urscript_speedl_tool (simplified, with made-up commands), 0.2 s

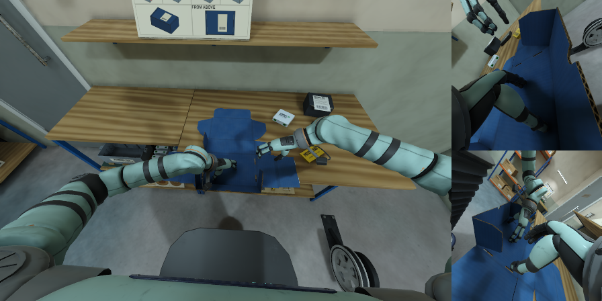R 151 467 286, -25 97 3, -97 -25 7, 53, tips 13 7 104, 17 72 105, 3 72 105. L -7 570 272, 1 100 0, -86 1 -50, 81, tips 12 11 103, 18 -89 104, 4 -90 105. Base. Head 3 49. Camera 1364, -1 83 56, 100 1 0

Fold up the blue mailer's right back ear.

right: speedl(in_tool([-0.206, -0.112, -0.002, -0.57, -0.12, 0.39]), a=5)
right: rq_move(123)
right: set_thumb([0.000, 0.020, 0.000])
right: set_index([0.000, -0.020, 0.000])
right: set_middle([0.000, -0.020, 0.000])
left: speedl(in_tool([0.002, 0.000, -0.001, 0.16, -0.19, 0.00]), a=5)
left: rq_move(0)
left: set_thumb([0.000, 0.000, 0.000])
left: set_index([0.000, 0.000, 0.000])
left: set_middle([0.000, 0.000, 0.000])
set_base([0.000, 0.000, 0.00])
set_head([0.00, 0.00])
